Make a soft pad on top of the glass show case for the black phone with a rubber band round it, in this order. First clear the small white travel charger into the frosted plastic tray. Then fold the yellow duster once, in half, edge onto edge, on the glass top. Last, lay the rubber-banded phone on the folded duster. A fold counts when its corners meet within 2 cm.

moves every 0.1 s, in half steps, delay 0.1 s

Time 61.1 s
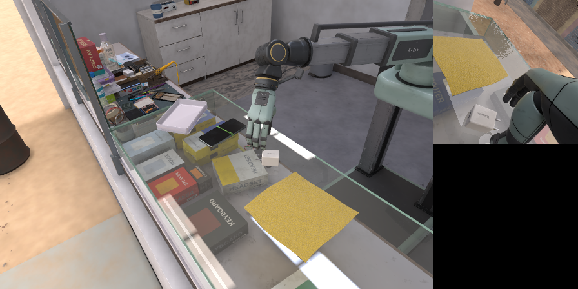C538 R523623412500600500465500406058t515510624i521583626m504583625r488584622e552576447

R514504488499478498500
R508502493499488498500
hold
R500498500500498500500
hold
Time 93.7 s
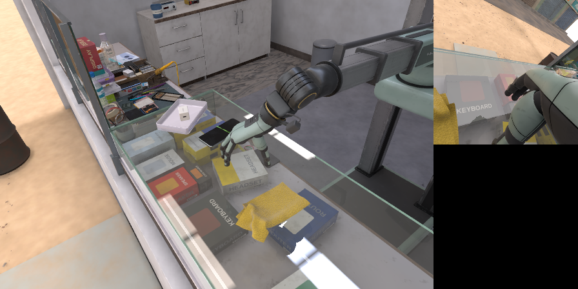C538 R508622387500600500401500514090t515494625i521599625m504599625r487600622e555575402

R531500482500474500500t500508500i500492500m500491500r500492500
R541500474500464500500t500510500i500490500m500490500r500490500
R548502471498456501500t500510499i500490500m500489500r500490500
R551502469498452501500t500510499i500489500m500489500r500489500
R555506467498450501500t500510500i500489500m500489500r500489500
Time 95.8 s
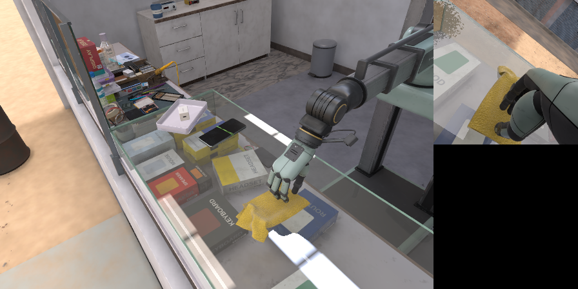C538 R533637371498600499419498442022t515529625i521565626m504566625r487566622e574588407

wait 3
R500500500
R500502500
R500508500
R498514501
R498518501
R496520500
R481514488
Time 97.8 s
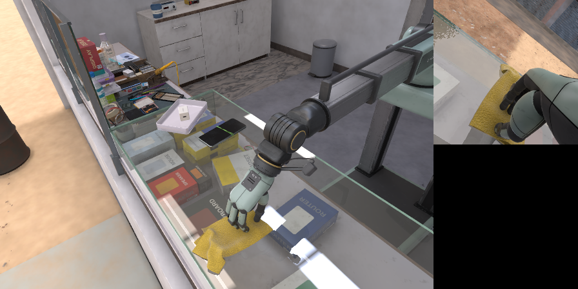C538 R503640350499600499419498442022t515528624i521565626m504566625r487566622e543591385

R395506429
R408506440t500503500i500497499m500499500r500497500
R426506450t501509498i500493498m500497499r500494500
R452506468t501515496i500491497m500496498
Rt501512497i500493498m500496499r500496500
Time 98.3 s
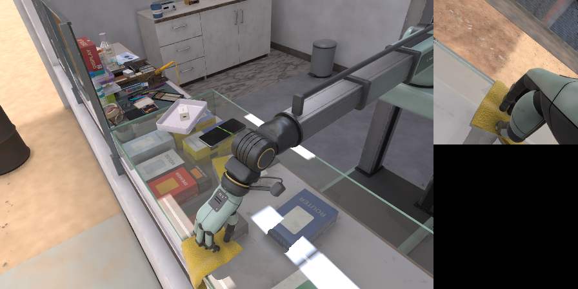C538 R488640340499600499419498442014t516533622i521560624m504564625r487562622e529591376

Rt500505499i500497500m500498500
Rt500498501i500500501m500500501r500498500
Rt500497502r500498500
Rt499496502i500501501r500498500
Rt499495502r500498500
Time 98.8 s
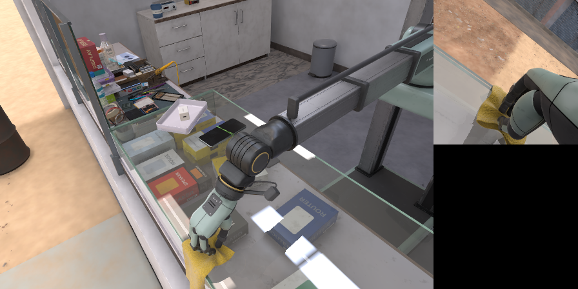C538 R485640338498600499419498442006t516538622i521557624m504561624r487558622e526591374

Rm500500501r500498500
R498504501r500498500
hold
Rt500496501
hold
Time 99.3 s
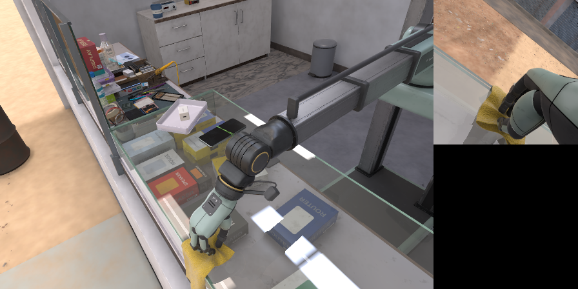C538 R485640338498600499419498442007t516537623i521557625m504561625r487555622e526591374

R506504506t499495501i500501500
R523504517t499494502i500504501m500502501r500504500
R546504532t499492502i500507501m500505501r500509500
R565504546t500491501i500508500m500506500r500511500
R577506555t500491501i500507500
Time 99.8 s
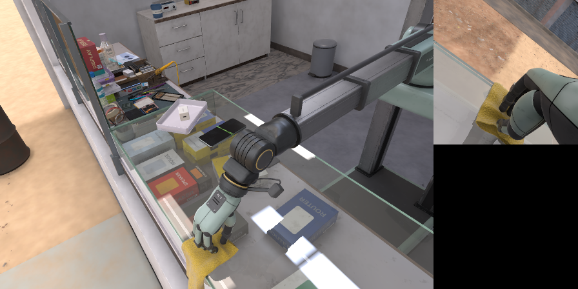C538 R489640341498600499419498442014t515534623i521562625m504564626r487561622e528591375

R584506558t500491501i500504500m500503500
R588504561t500492501i500501500
R588504561t500492502
R589506562t500492502m500499500
R591506563t500498501r500498500
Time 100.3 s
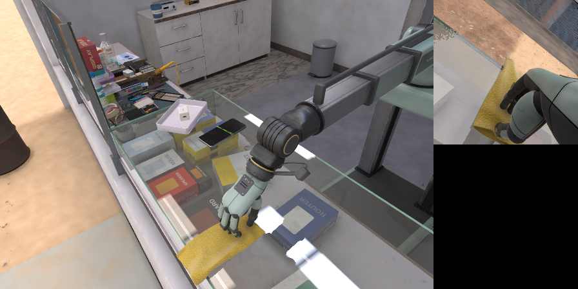C538 R504640351498600499419497442025t515528624i521567625m504567625r487567622e543591386

R595506566t501507499i500496499m500498499r500495500
R599506568t500499500i500500501m500501500r500501500
R601506571t500495501m500501500
R601504571t499492502i500502501
R597504569t500492502
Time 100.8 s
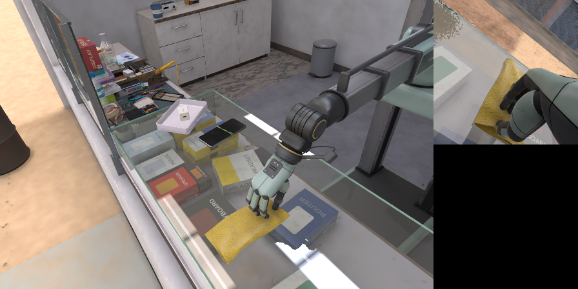C538 R524640364498600499419497442020t515531623i521565626m504567625r487567622e564591400

R585506560t500491502i500502500
R566500547t500491502
R540482530
R520462519
R502438515
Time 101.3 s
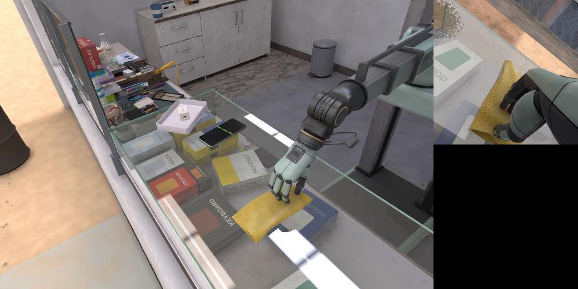C538 R535639373498600499419498442029t515523625i521567626m504567625r487567622e575591408

R493424516t500503500
R489430520t500504499
R488444519t500504499i500499500
R492466514
hold
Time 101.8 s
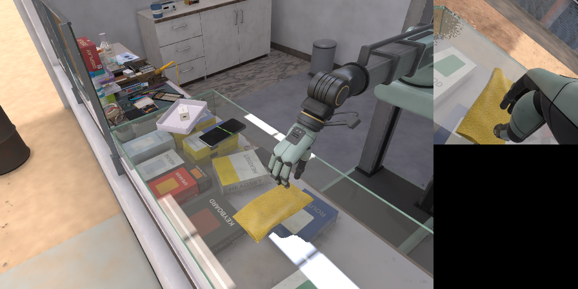C538 R534627376498600499419498442026t515526625i521567626m504567625r487567622e575581411

Rt500501500
R498498501
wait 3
R492498514500506500500t500499500i500501500
R482496529497516499500i500502500m500501500r500501500
R470492549497528499500t500495500i500505500m500505500r500505500
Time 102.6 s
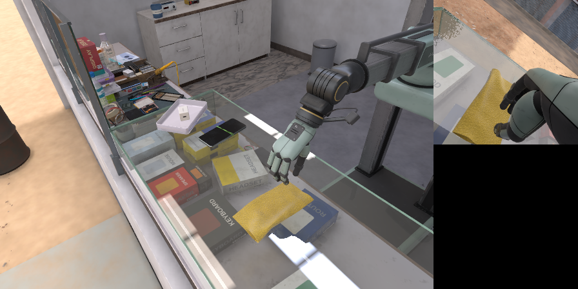C538 R534626376498600499418498442025t515527625i521567626m504567625r487567622e574579412

R460490567496538500500t500499500i500501500m500501500r500501500
R453490580496546500500t500496500i500503500m500503500r500503500
R449490589496550500500t500499500i500501500m500501500r500501500
R449490592496552500500t500495500i500504500m500505500r500505500
R447492593496552500500t500499500i500501500m500501500r500501500
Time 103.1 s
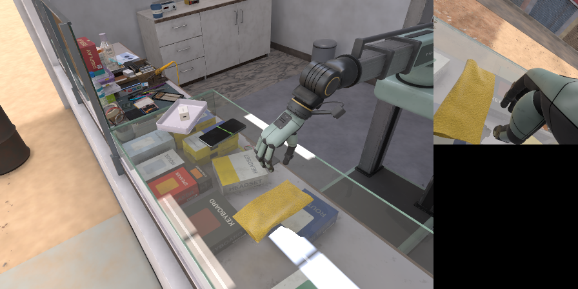C538 R527625388498600497407497462033t515523625i521571626m504571625r487571622e572578418

R447492593496554500500t500496500i500503500m500503500r500503500
R447494593497554502500t500499500i500501500m500501500r500501500
R447496593497554502500t500496500i500504500m500504500r500504500
R447498593497554502500t500493500i500507500m500507500r500507500
R447500593496552500500t500490500i500510500m500509500r500509500
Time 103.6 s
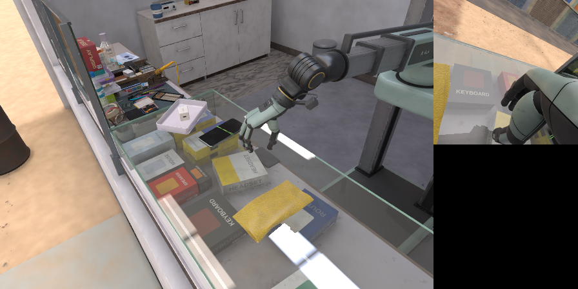C538 R517623405496600494400496496040t515519625i521574626m504575625r487575622e567577426

R446500591496552500500t500489500i500511500m500510500r500510500
R447502593497552499500t500489500i500511500m500511500r500511500
R447504593497554499500t500489500i500511500m500511500r500511499
R447506593497554499500t500489500i500510500m500511500r500511499
R449508592496554500500t500489500i500510500m500511500r500511500
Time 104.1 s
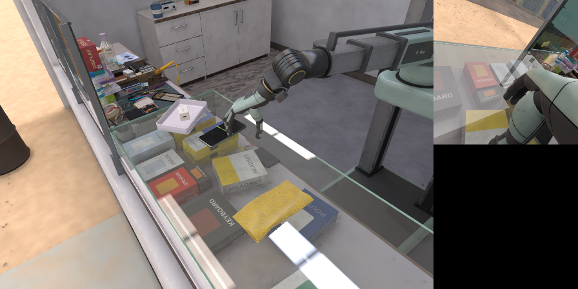C538 R507624423494600493405497530073t515503625i521591626m504591625r487591622e559578433

R449508592497554502500t500492499i500508499m500508500r500508500
R449510592497552502500
R449510589497550502500
R453512582497548499500
R459510569497540499500
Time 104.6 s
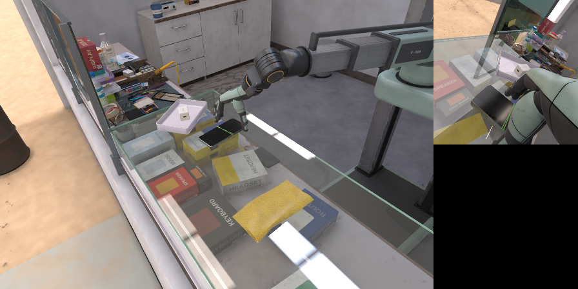C538 R497625440491599492421498561094t515492624i521599626m504602625r487602622e549579439

R468508553497532499500i500504499
R480504534500520500500
R489502518
hold
hold
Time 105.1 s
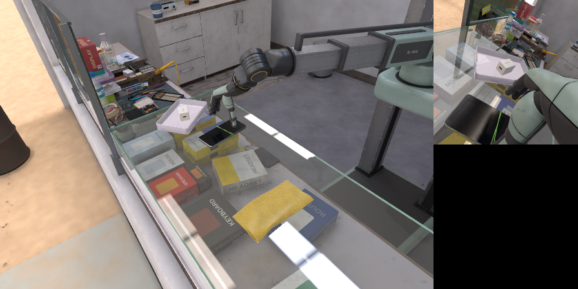C538 R492627450490599493435499576095t515492624i521602625m504602625r487602622e541580443

hold
hold
R499518498t500501500i500499500m500499500r501499500
R498538497i500501500
R497558495i500499500r500499500
R497566495
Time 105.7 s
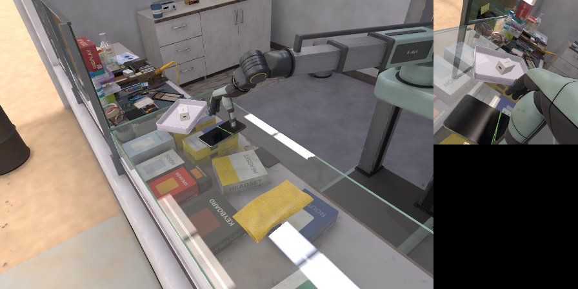C538 R491629450490599493435499576094t515492624i521602625m504601625r488602621e540582443

R498564497
R499556498
R500538500
R500522500
hold
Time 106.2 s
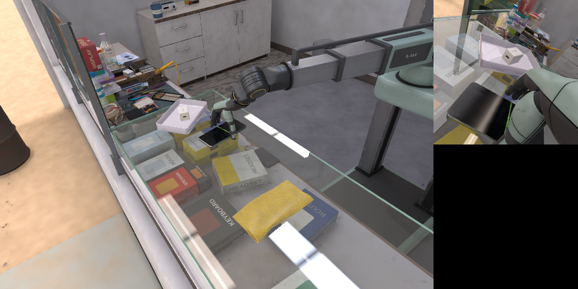C538 R491640449490599493435499576093t515493624i521601626m504601625r487601621e540591443

Rt500504501i500499500m500497501r500498500
Rt500507501i500495500m500494501r500495500
Rr500495500
Ri500496500r500495500
Rt500505500i500496500r500495500
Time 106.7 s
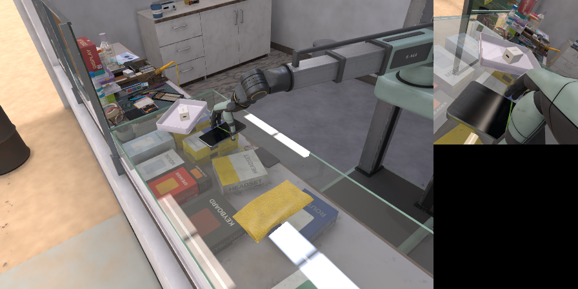C538 R491641449490599494435498576087t515496624i521596626m504601625r487597621e540592443

R499506498t500505500i500496500m500494501r500495500
Rt500505500i500496500m500499501r500495500
Rt500506501i500496500r500495500
Rt500506501i500496500r500495500
Rt500506500i500496500r500495500
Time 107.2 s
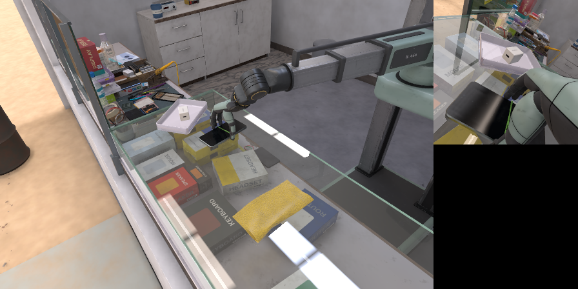C538 R491640449490599494435498576082t515499624i521591626m504601625r487590621e540592443

Rt501500500i500501500m500499500r500502500
Rt500508501i500497500m500497501
Rt501516501i500493500m500494501
Rt501522500i500489500m500493501r500499500
Rm500492501r500497500
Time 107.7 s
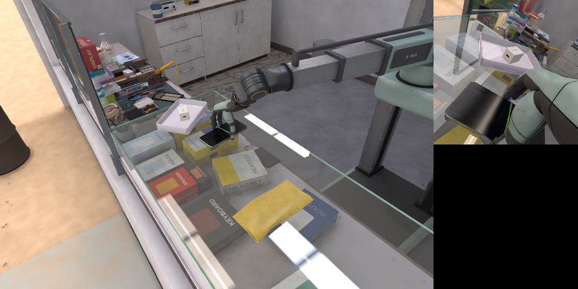C538 R491640449490599494435498576077t515502625i521589625m504600625r487590621e540592443

Rt501521500i500488500m500492501
Ri499486500r500496500
Rt501520499
hold
hold
R499506498
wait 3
R499504498
R499494498
R499480498
R499456498
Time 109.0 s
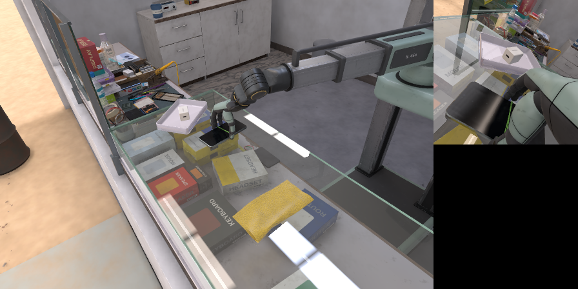C538 R491640449490599494435498576074t515504625i520589626m505596626r487589621e540591443

R500436500
R501430502
R501434502
R500454500
hold
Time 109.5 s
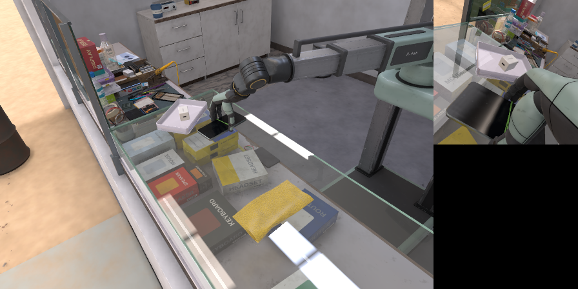C538 R491631449490599493435499576073t515504625i520589626m504593626r487589621e540583443

hold
hold
hold
R507496480
R516494459
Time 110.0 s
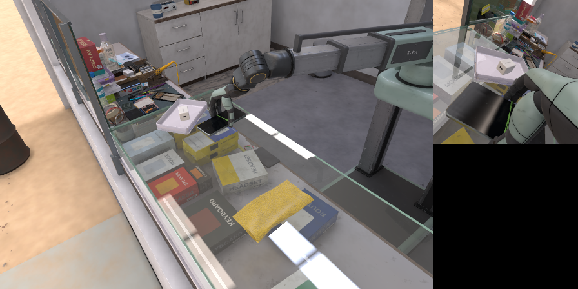C538 R491628449490599493435499576073t515504625i520589626m504593626r487589621e540581443

R527492427
R538490400
R545490382
R549492368
R553492364t499520500i500485500r501496500
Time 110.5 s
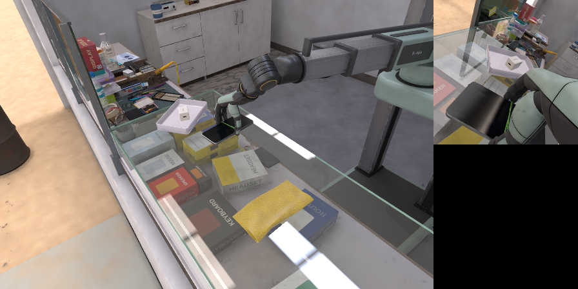C538 R497627434490599493435498576073t515504625i520589626m504593626r487589621e544580432

R554494361
R554496361
R554498361
R553500359
R554502361
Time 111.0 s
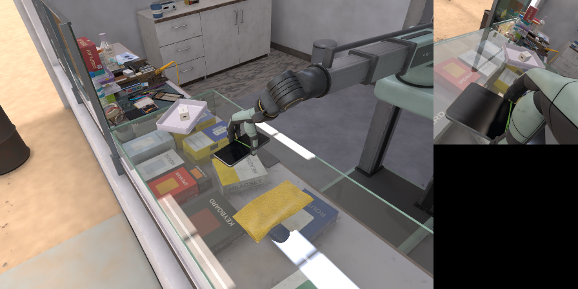C538 R507626408490599494435498576073t514503625i521589626m504593626r488589621e552579409

R553506359497502499500
R554508361t501520499i500486499
R552510362
R553514366500500500500
R546526384
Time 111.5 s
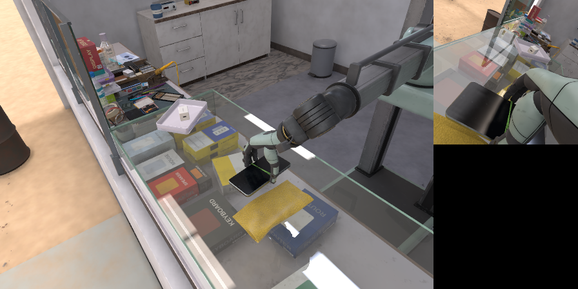C538 R517628381490599493436499577073t514503625i521589625m504593626r488589621e560580386

R536538406
R524546438
R512548465t502520500
R505546485
R501540495
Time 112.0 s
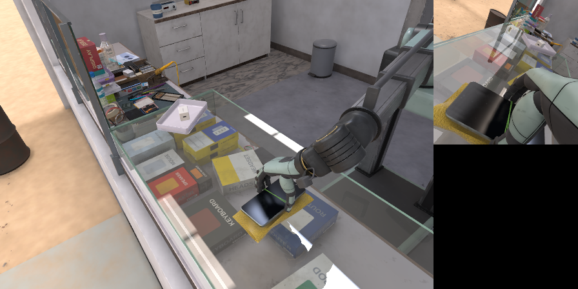C538 R523635366490599493436498577073t515503625i521589625m504593626r488589621e565586370

R500526500
hold
hold
hold
hold
hold
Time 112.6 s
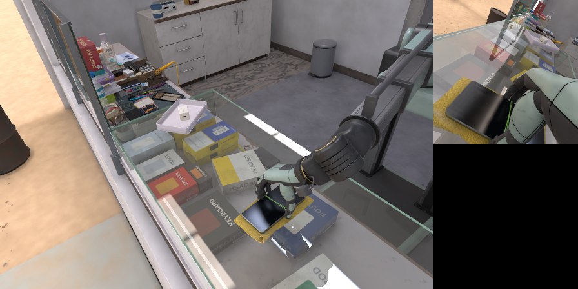C538 R523640366490599493436499577074t515503625i521590625m504593626r488590622e565591369

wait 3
R498500501t501510500i500493500r500498500
Rt499500500i500500501r500500501
Rt500499500i500501500m500501500r500501500
hold
Rt500500501i500501500m500502500r500501500
Rt500499500i500501500m500502500r500502500
Rt500496500i500505500m500505500r500505500
Rt500492499i500511500m500509500r500511500
Rt500492499
Rm500503499r500507500
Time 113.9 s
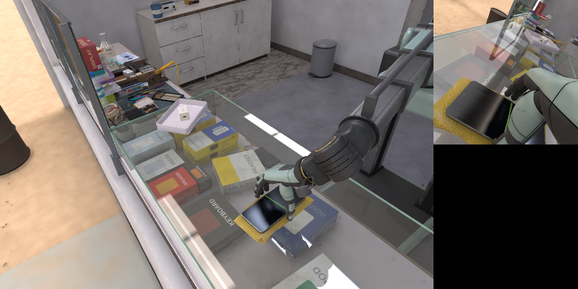C538 R523640366490599493436499577091t515495625i521601626m504601626r488599622e565591369

Rr500502500
Rt500499500
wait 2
R498498501
hold
R499486503
R499468503
R498444504t500499500i500501500m500501500r500501500
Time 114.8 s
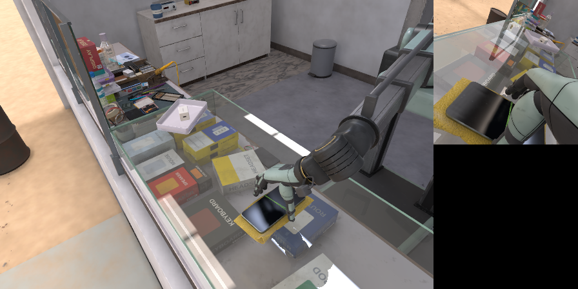C538 R523639366490599493436499577096t515491624i521603625m504602625r488603622e565590369

R495424507
R492404509t500498499i500502499m500503500r500503500
R489388513
R488388516t500498500i500504499m500503500r500503500
R490402515r500501500
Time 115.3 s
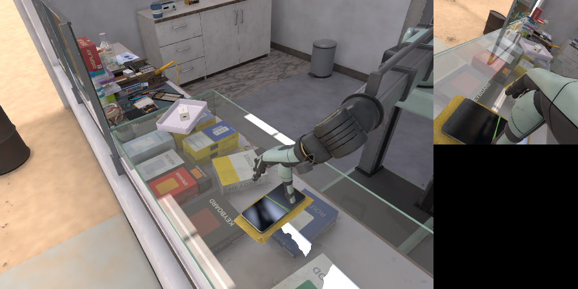C538 R522624367490599493436499577096t515489623i521601626m504605625r487606622e564579370

R493428511
R495456507
hold
hold
hold
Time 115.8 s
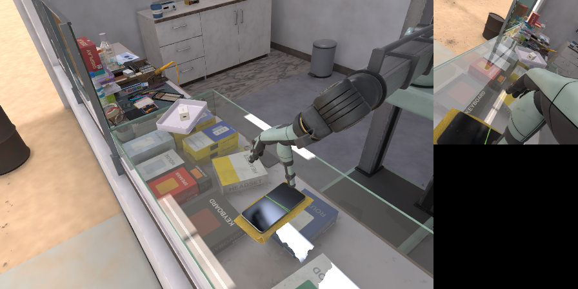C538 R521613369490599493436499577096t515488623i521604625m504606625r487607622e563567372

hold
hold
hold
hold
hold
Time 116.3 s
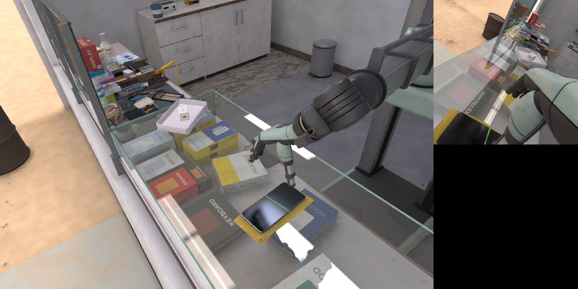C538 R521612369490599493436499577096t515488623i521604625m504606625r487607622e563567372

hold
hold
hold
hold
hold
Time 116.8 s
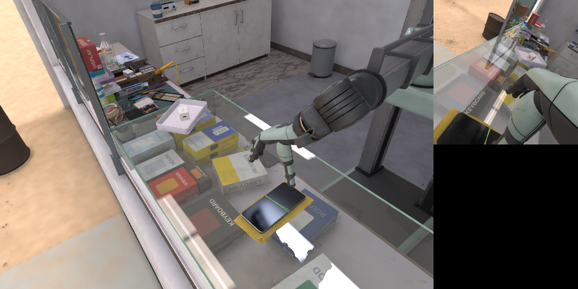C538 R521612369490599493436499577096t515488623i521604625m504606625r487607622e563567372

done
